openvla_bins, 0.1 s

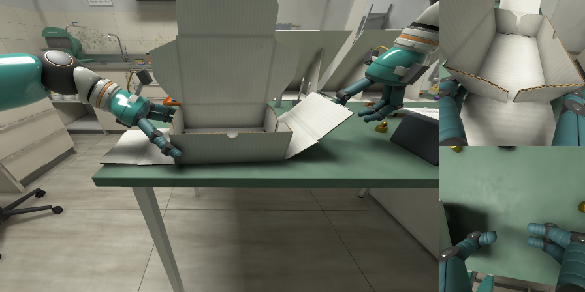R 323 -70 387, -16 71 68, 99 9 14, 45, tips 0 -31 129, 12 30 131, -12 30 131. L -86 -28 369, 82 43 37, 11 51 -85, 126, tips 0 88 137, 12 -85 140, -12 -83 141. Base. Head 0 32. Camera 203, 0 -85 -52

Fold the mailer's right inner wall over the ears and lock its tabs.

128 130 130 128 128 128 90 128 128 128 128 128 128 128 128 128 128 128 128 128 128 128 255 128 128 128 128 128 128 128 128 128 128 128 128 128 128
